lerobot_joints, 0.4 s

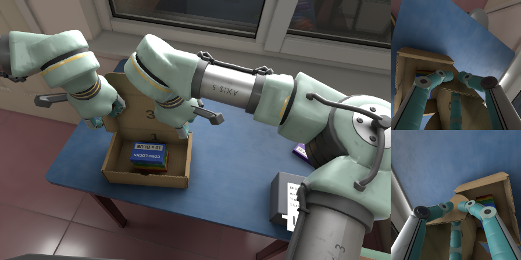R joints 103 31 -92 106 -137 115 89, 542 -150 166, 32 -14 -94, -55 78 -30, 11, tips 0 -13 147, 11 6 147, -12 7 147. L joints 115 14 -110 96 -115 92 100, 553 46 166, 33 10 -94, 63 72 30, 12, tips 0 13 147, 12 -7 147, -13 -7 147. Torso joints 201. Base. Camera 193 -183 620, 58 1 -81, 6 -100 2
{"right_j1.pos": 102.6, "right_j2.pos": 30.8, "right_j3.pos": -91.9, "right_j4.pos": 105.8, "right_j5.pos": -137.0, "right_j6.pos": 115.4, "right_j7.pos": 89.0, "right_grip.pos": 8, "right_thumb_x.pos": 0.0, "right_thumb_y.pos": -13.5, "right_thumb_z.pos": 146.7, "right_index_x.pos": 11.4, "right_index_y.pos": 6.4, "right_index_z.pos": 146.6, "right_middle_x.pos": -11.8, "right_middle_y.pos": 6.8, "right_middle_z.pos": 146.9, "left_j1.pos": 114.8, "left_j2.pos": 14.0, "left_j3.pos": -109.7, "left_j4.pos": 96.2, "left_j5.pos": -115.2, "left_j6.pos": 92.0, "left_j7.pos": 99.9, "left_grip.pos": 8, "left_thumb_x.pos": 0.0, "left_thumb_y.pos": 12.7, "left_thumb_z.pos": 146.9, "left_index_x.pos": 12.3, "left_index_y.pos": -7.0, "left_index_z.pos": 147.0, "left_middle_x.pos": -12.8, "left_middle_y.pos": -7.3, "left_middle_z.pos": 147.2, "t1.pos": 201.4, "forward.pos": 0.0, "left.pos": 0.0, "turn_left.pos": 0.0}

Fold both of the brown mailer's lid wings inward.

{"right_j1.pos": 102.0, "right_j2.pos": 34.2, "right_j3.pos": -90.8, "right_j4.pos": 109.3, "right_j5.pos": -134.5, "right_j6.pos": 110.1, "right_j7.pos": 79.3, "right_grip.pos": 0, "right_thumb_x.pos": 0.0, "right_thumb_y.pos": -5.7, "right_thumb_z.pos": 146.7, "right_index_x.pos": 5.4, "right_index_y.pos": 2.6, "right_index_z.pos": 147.0, "right_middle_x.pos": -9.0, "right_middle_y.pos": 5.6, "right_middle_z.pos": 147.3, "left_j1.pos": 114.5, "left_j2.pos": 17.9, "left_j3.pos": -108.7, "left_j4.pos": 100.7, "left_j5.pos": -115.0, "left_j6.pos": 87.1, "left_j7.pos": 90.6, "left_grip.pos": 1, "left_thumb_x.pos": 0.0, "left_thumb_y.pos": 4.5, "left_thumb_z.pos": 147.0, "left_index_x.pos": 4.4, "left_index_y.pos": -3.1, "left_index_z.pos": 146.6, "left_middle_x.pos": -12.8, "left_middle_y.pos": -7.3, "left_middle_z.pos": 146.2, "t1.pos": 201.4, "forward.pos": 0.2, "left.pos": -0.1, "turn_left.pos": 0.0}
